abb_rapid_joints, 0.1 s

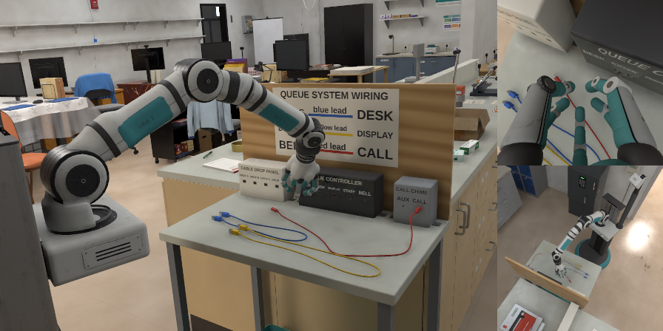R joints -1 57 67 40 51 77, 781 142 956, 18 50 -85, -13 -84 -52, 38, tips 0 -27 147, 26 -8 146, 16 22 147, -16 22 147, -25 -8 147. Torso joints 736. Base. Camera -148 -998 1467, 52 81 -28, 82 -56 -7
MoveAbsJ [-1.4,56.6,67.3,39.8,50.7,77.4], vmax, fine, tool0;
g_MoveTo 38.1;
Set_thumb [0.0,-26.9,146.5];
Set_index [25.9,-8.1,146.4];
Set_middle [16.0,21.6,146.7];
Set_ring [-16.2,22.0,147.0];
Set_little [-25.5,-8.2,146.5];
Set_torso [735.9];
Set_base [0.0,0.0,0.0];

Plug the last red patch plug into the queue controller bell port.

MoveAbsJ [-3.1,60.3,63.4,43.4,56.2,73.8], vmax, fine, tool0;
g_MoveTo 38.2;
Set_thumb [0.0,-27.6,146.7];
Set_index [25.2,-8.3,146.4];
Set_middle [16.1,22.0,146.9];
Set_ring [-16.1,21.9,146.9];
Set_little [-25.1,-7.9,146.7];
